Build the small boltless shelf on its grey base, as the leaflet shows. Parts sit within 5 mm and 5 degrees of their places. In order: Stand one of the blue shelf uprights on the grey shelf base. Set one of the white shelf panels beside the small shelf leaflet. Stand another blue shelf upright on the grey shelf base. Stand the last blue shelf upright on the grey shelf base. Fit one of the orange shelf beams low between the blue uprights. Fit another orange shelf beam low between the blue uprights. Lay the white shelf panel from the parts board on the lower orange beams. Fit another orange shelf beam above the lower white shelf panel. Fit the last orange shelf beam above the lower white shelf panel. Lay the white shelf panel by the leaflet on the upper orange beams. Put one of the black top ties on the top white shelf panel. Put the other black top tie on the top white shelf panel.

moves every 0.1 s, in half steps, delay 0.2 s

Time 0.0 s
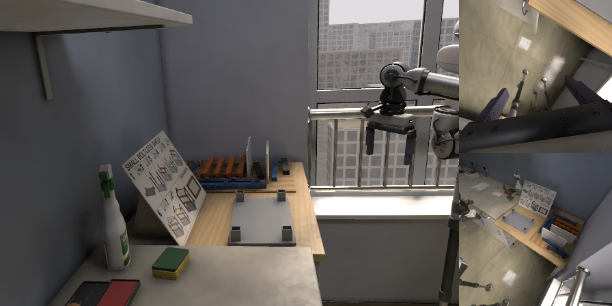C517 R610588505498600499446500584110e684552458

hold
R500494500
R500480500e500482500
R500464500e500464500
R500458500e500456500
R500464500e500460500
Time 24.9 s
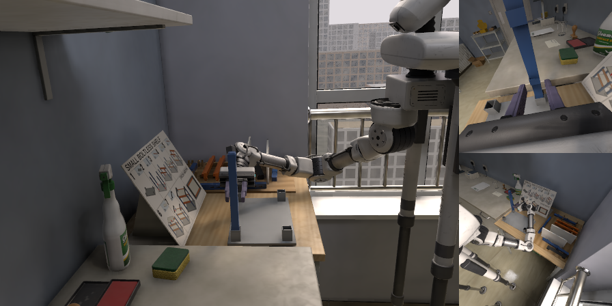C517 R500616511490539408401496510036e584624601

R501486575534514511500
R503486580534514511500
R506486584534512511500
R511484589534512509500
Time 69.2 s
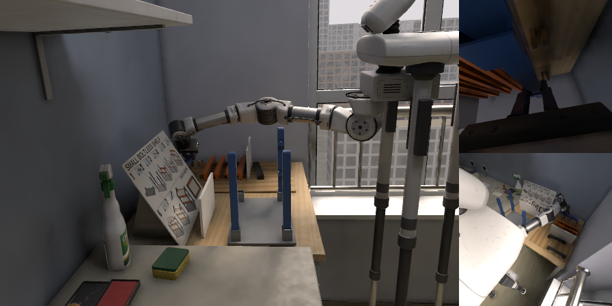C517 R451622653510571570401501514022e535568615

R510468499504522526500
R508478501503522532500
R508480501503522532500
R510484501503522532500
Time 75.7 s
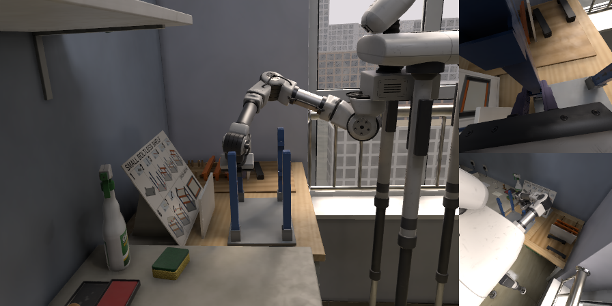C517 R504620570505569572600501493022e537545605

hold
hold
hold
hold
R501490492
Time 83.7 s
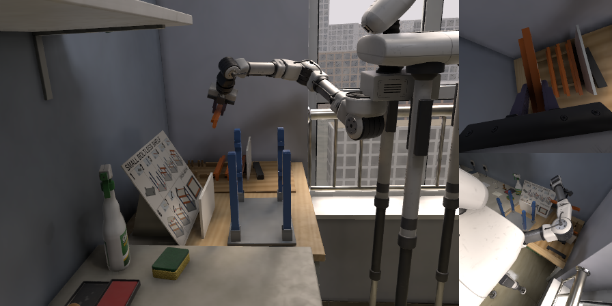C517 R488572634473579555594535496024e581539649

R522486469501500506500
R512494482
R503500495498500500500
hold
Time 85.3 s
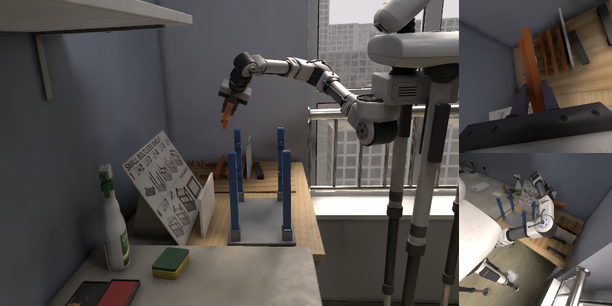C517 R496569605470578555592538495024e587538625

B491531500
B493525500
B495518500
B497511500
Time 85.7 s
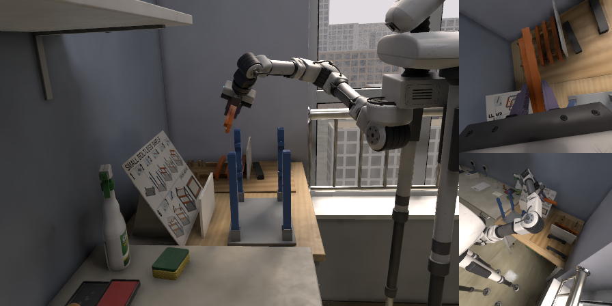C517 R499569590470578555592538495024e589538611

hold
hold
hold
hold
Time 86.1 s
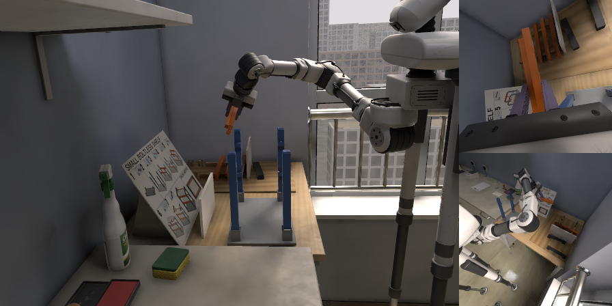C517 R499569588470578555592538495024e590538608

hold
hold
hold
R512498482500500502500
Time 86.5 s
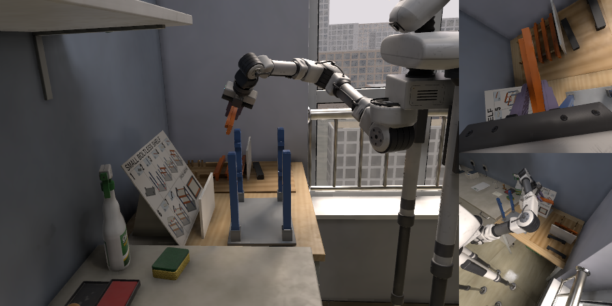C517 R499569588470578555592538495024e590538608

R524496460499498504500
R534500442496498503500
R541508431494498501500
R543522423493498497500
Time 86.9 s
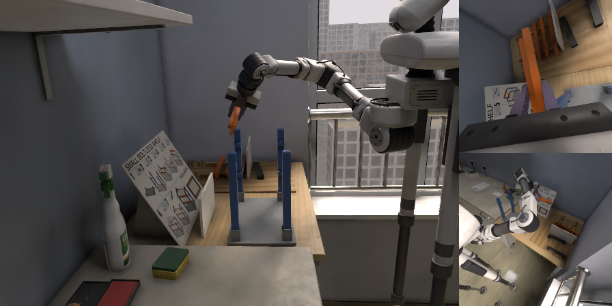C517 R504569581468578554592540496024e591537608

R545538419493498491500
R540550417492500487500
R535560422491500483500
R528570427493500477500
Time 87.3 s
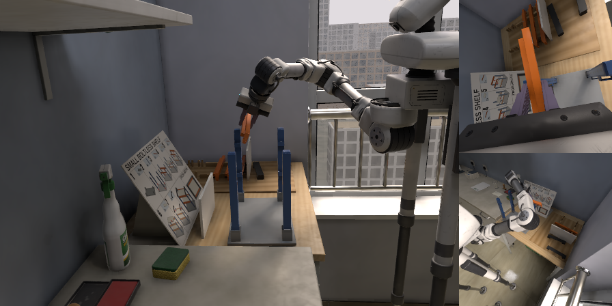C517 R513577563472582549593535495024e586537606

R524576432492500473500
R519580437494500471500e433534471
R518580443495500468500e433536467
R519574449496500472500e450508463
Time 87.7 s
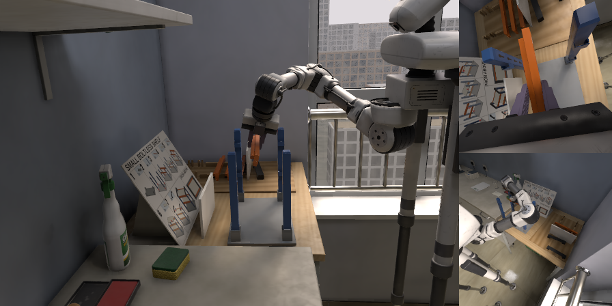C517 R519593549488588545598517493024e573541600

R524562458497500478500e469494468
R537540476498500488500
R545524489
R542514496
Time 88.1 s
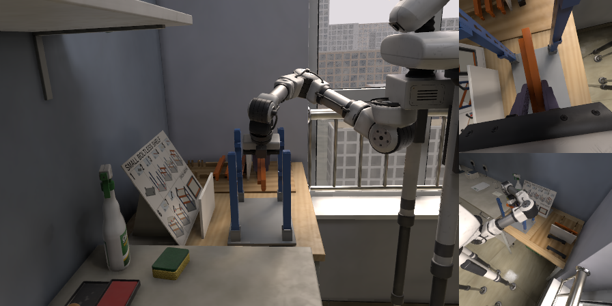C517 R524606540503590544600501493024e565543594

R534510499
R520506499
R506502499500500498500
hold
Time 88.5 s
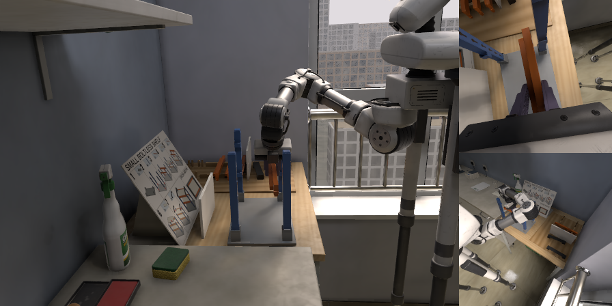C517 R532609539502590544600501493024e567543596

hold
R504498499500500502500
R508498501
R514498500
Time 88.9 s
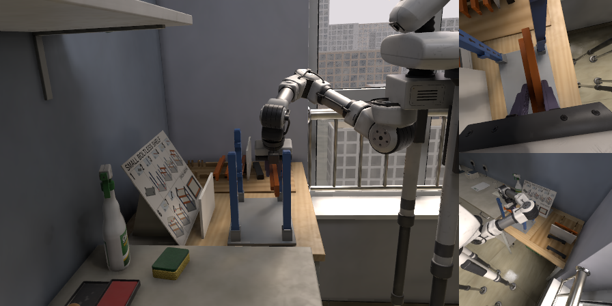C517 R532609539503590544600500493024e567543596

R518500499
R520500499
R520502499
R518506497
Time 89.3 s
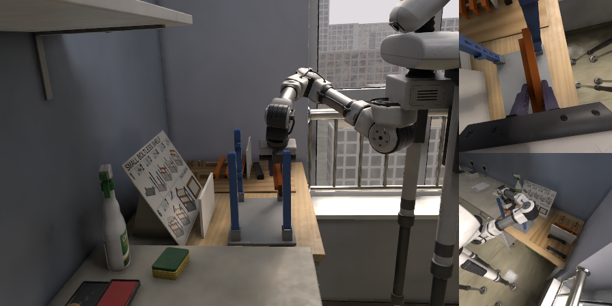C517 R535609539502590544600501493024e568542597

R512510498
R506512499
R500512500
R500512500
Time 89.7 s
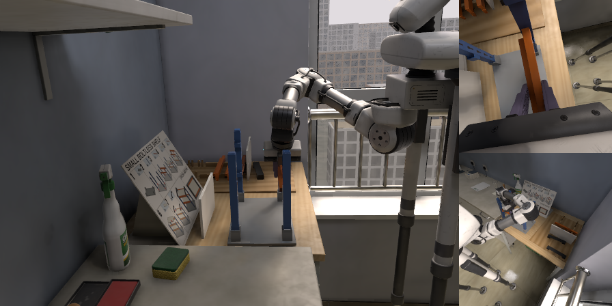C517 R538611539502590544600501493024e569542597

R500514500
R500516500
R500516500
R500512500
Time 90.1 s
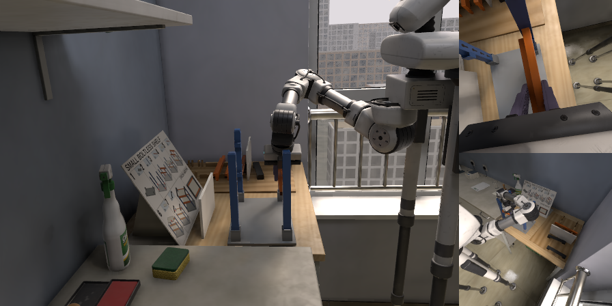C517 R538614539502590544600501493024e568544597

R500508498
R500506498
hold
hold
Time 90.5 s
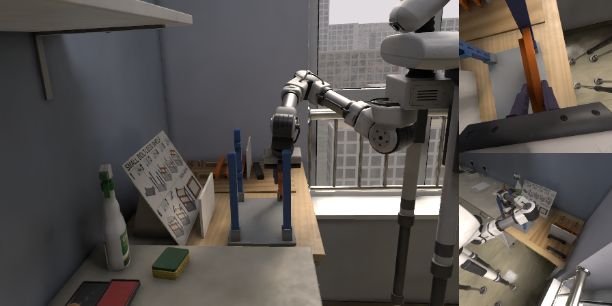C517 R538616539502590544600501493024e567545597

R500504502500500500515
Re499508504
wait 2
R500502500
hold
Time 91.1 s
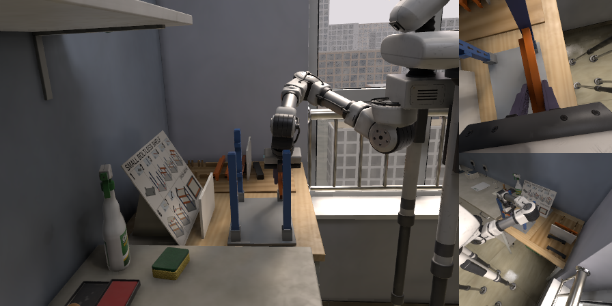C517 R538616539502590544600501493038e567546598

R500486500
R500464500
R500450502
R497446507500500502500
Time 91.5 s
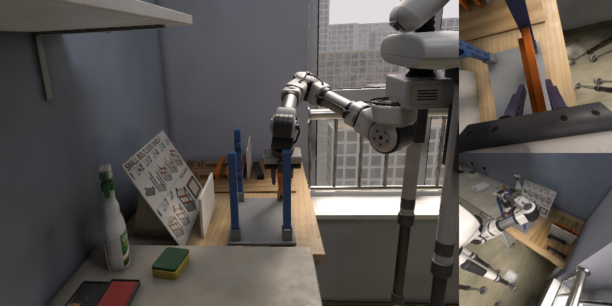C517 R538613539502590544600501493039e568544598

R486446526503500504500
R470444555507498507500
R458444575510496511506e550484527
R454446586512496512500e553490529
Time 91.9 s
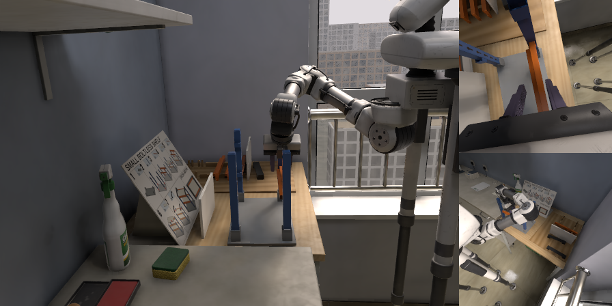C517 R536602543500589545600503493039e575538600

R453452592512498512500
R455458595512498510500
R456468599509498509500
R458476601507498507500
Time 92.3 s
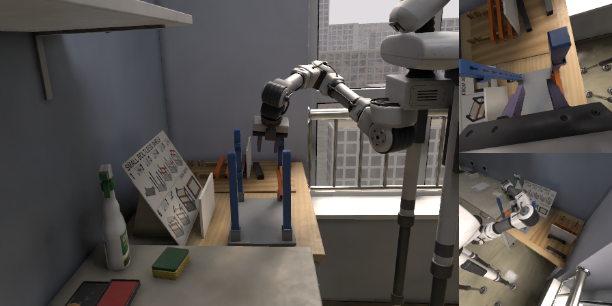C517 R526591562492585552599512496045e586536606

R456486601507498505500
R454498600507498505500
R451508596
R447516595
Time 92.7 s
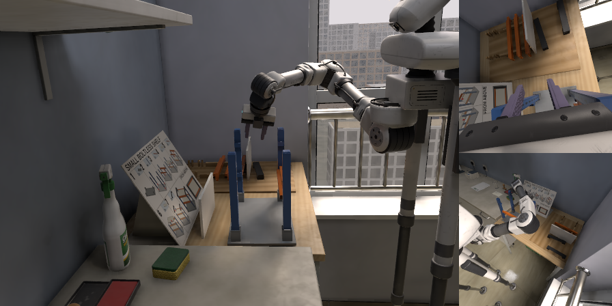C517 R517587584488582556599516498045e594538610

R445524593
R447532591
R446536589500500500500
R446540587498500498500
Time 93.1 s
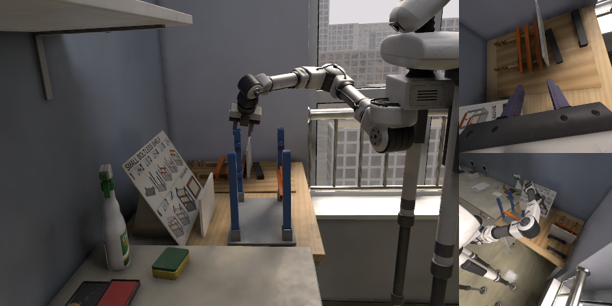C517 R504591607487582556599516499045e594543613

R448546584496500499500
R449552582495500497500
R453556580493502495500
R452562576491504491500
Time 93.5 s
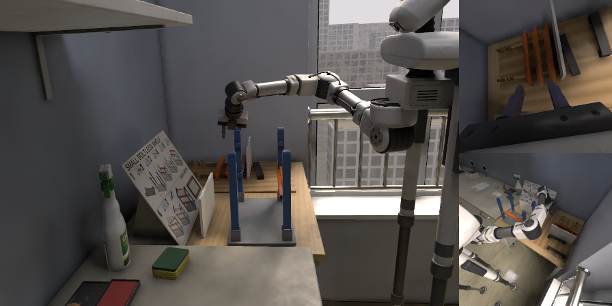C517 R493600626490583554599513498045e588551614

R456568573488506488500
R457572569486508484500
R468572557486506486500
R481564539493504493500
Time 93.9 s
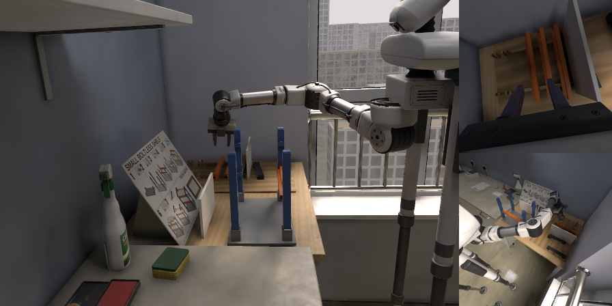C517 R484614643501588547600503492045e575562609

R494552525498502498500
R498544516
R497530510500500500500
R499514504
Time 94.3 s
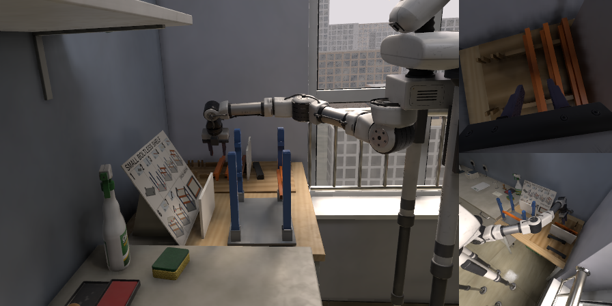C517 R482624650505590543599499490045e568569606

hold
R500500500
hold
hold
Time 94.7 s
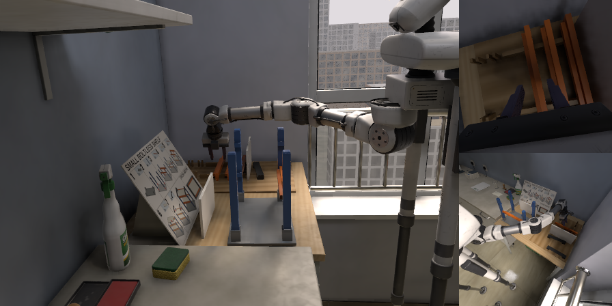C517 R482627651505590543599499490045e568570606

hold
R501522508
R503544518
R501552524
R501548522
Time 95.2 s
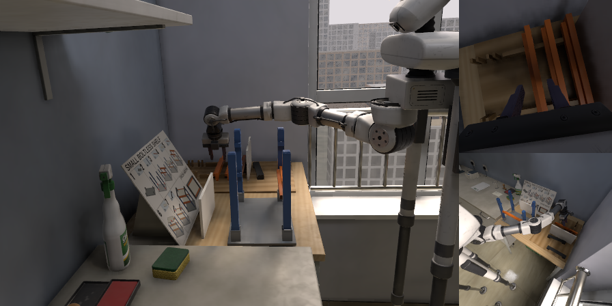C517 R482630652505590543599499490045e568573606

R500536516
R501524510
R501512506
hold
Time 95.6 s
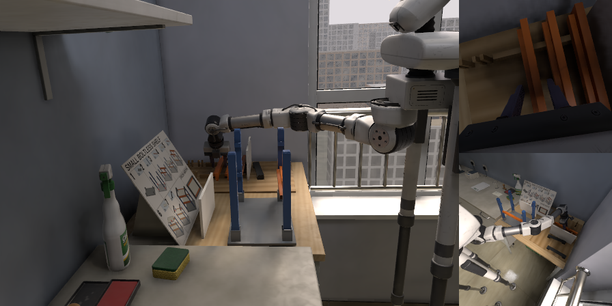C517 R482639656505590543599499490045e566578605

hold
R500500500500500500469
R500500500
hold
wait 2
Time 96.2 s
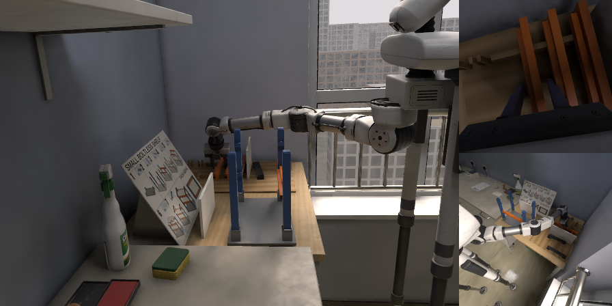C517 R482640657505590543599499490045e566578605

hold
hold
hold
R500498500
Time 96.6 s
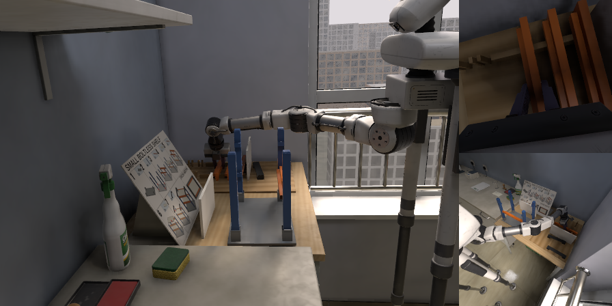C517 R483640656505590543599499490024e566578605

R500492500
R500484500
R500470500
R500460500
R500454500
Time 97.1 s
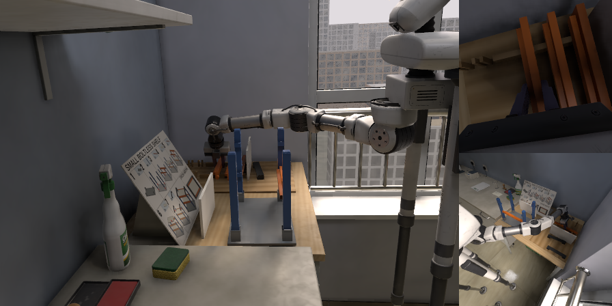C517 R483637656505590543599499490024e566576605

R500458500
R500476500
hold
R500500498
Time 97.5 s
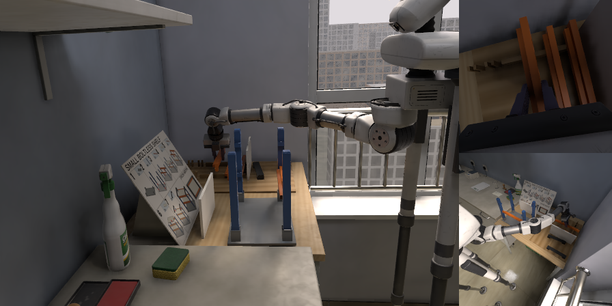C517 R483629657505590543599499490024e567572605

hold
R500494500
R500476502
R500456500500498500500
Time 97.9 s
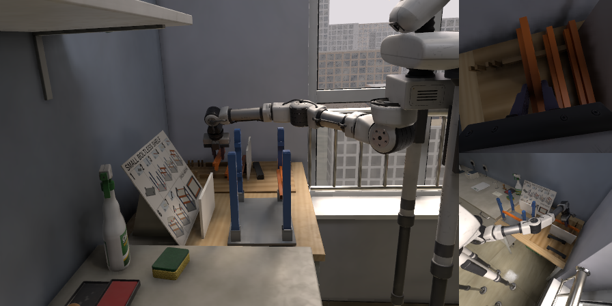C517 R483628656505590543599499490024e567572605

R500438500502486502500
R500426502507474503500
R503422504509468505500
R500422502509466505500
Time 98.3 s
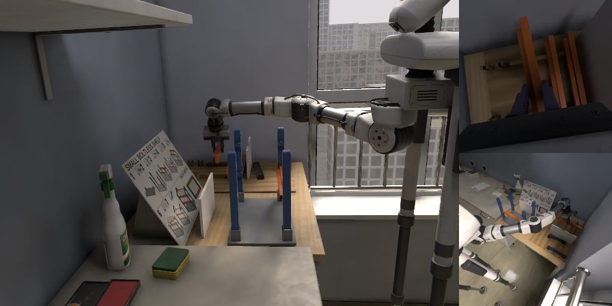C517 R482617657500589545600500500024e571565607

R500424500511466504500
R498424498511464504500
R497428494510464503500
R496432488510464503500
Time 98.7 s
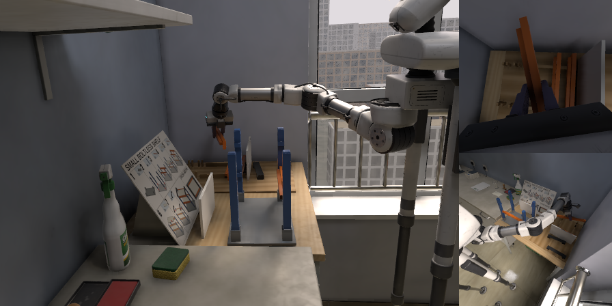C517 R482598657482585550595502530024e581556612

R493440479508464501500
R492444471506464501500
R491448465506464501500
R488454459506464499500
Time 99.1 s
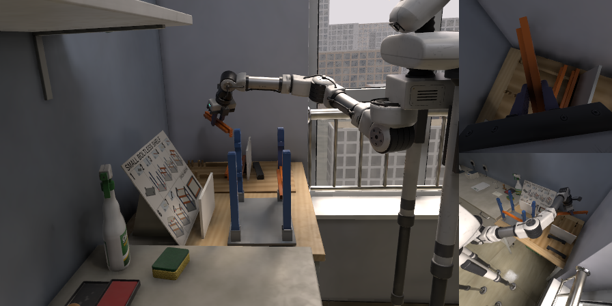C517 R481587652470582548586501552024e588550613

R487460451504462499500
R486464447502462500500
R486470445502462500500
R483472442502462500500
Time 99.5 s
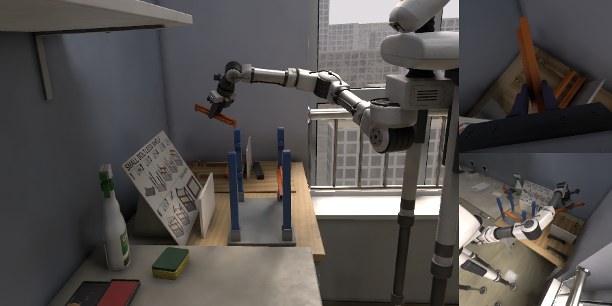C517 R478577641456581539565498576024e593547614

R485476441502464500500
R486480443502464500500
R488484445502462500500
R488486443502462500500
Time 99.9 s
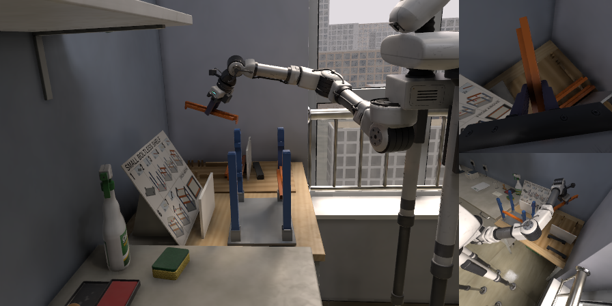C517 R475573630448581529544497590024e594547614

R490488445502464500500
R490490445502464502500
R492494445504462501500
R492498445504462501500
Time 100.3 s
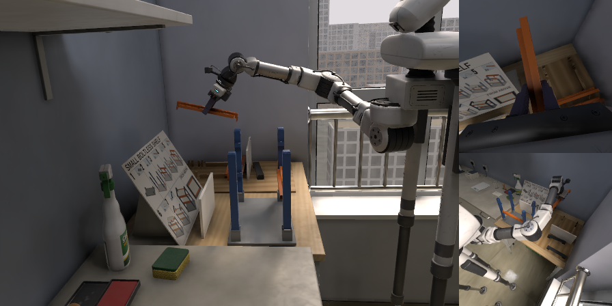C517 R473570617442581514517495598024e594549615

R492500447503462504500
R494500446503462504500
R496502444503464504500
R496502444505464503500
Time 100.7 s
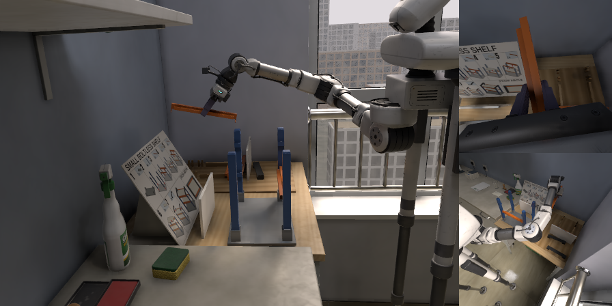C517 R471570605439579499488493599024e593553616

R498506442505462503500
R500506441505462503500
R502506441505464503500
R501508439504464501500
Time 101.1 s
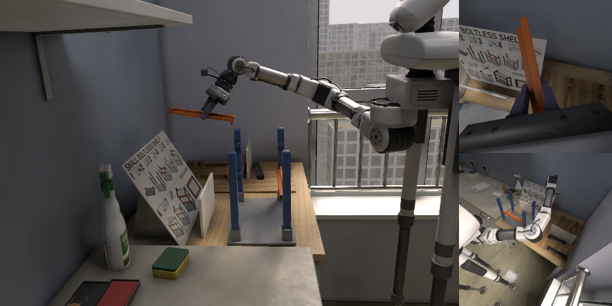C517 R470571593440578484461489591024e590557616

R503510437506464501500
R505514437506464501500
R509516436506462501500
R511518436506462499500
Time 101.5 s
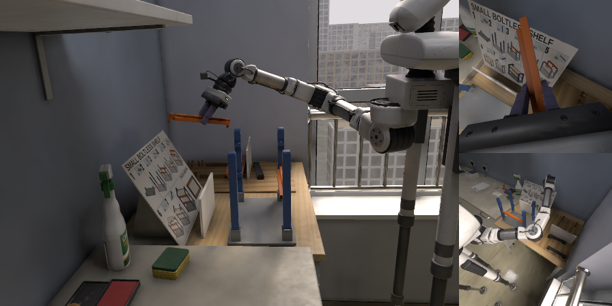C517 R471574579445579471438485577024e586561615

R513522433506464497500
R514528429506464497500
R516536431507464495500
R518544431507464491500
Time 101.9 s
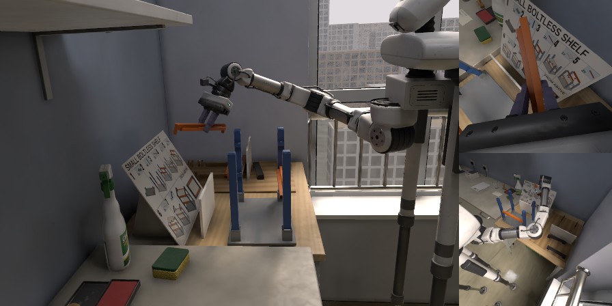C517 R474579564456581461419483556024e581565613

R522552430508466489500
R526560429510466486500
R530566431510468484500
R531570435510470482500
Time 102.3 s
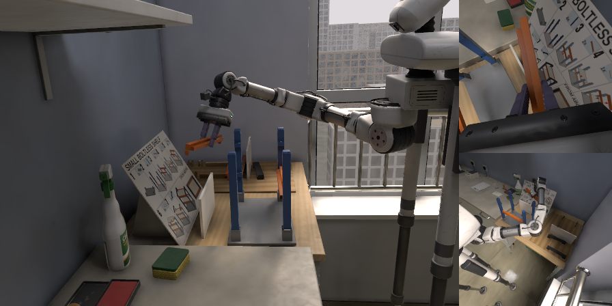C517 R479590549474586457406487531024e573568609

R535568438510472482500
R541562446508474483500
R545544465504484489500
R546526485501494496500
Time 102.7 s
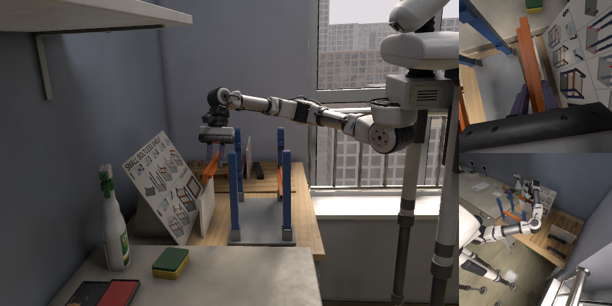C517 R488606535497592460400500508024e566572605

R544514498
R536510499
R520506499
hold
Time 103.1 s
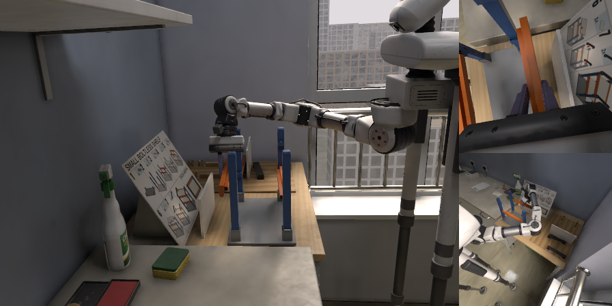C517 R496609534497592460400500507024e571574608

R500500500
hold
R502500500
R504498499498500500500
R508498501
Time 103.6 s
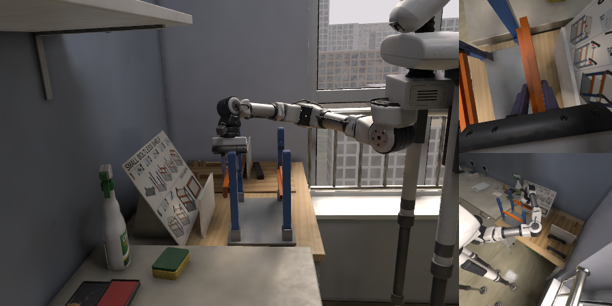C517 R497610533498592460400501507024e571575609

R512500500
R516500500
R520500499
R522500499
